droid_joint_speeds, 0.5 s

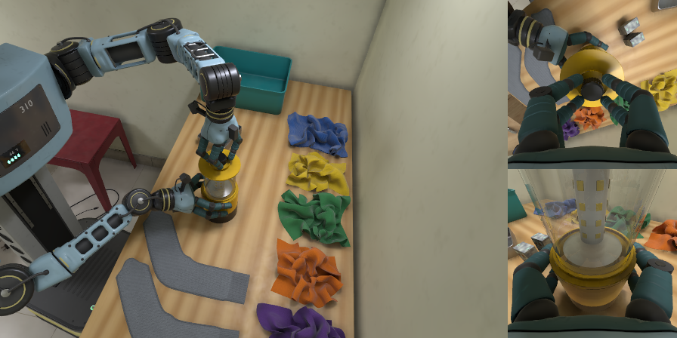R joints 48 12 -75 92 -3 -34 146, 541 167 76, 68 68 -27, 71 -70 0, 97, tips 18 -56 131, 19 58 131, -19 57 132, -19 -56 132. L joints 108 31 -92 74 103 -101 -62, 546 171 228, 0 0 -100, 27 96 0, 25, tips 19 20 131, 19 -20 131, -19 -20 131, -19 20 131. Torso joints 621. Base. Camera 796 -346 847, -19 63 -75, 92 38 8

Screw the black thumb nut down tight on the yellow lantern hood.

[0.00, 0.00, 0.00, 0.00, 0.00, 0.00, 0.00, 0.26, 0.000, 0.000, 0.000, 0.000, 0.000, 0.000, 0.000, 0.000, 0.000, 0.000, 0.000, 0.000, 0.09, -0.01, -0.15, -0.01, 0.10, 0.06, 2.20, 0.78, 0.000, 0.000, 0.000, 0.000, 0.000, 0.000, 0.000, 0.000, 0.000, 0.000, 0.000, 0.000, 0.000, 0.000, 0.000, 0.000]
